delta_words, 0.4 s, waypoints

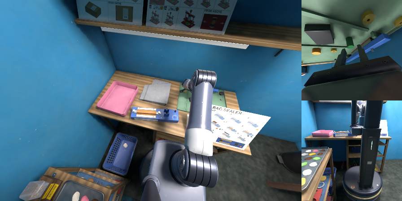R 426 771 626, 59 76 27, -42 0 91, 36. Base. Head 14 56. Camera 1605, 0 83 56, 100 0 0

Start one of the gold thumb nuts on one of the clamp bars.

R left 24 up 21 away 9 tipnear 9 ccw 10 tipleft 14 open 1 B500500500
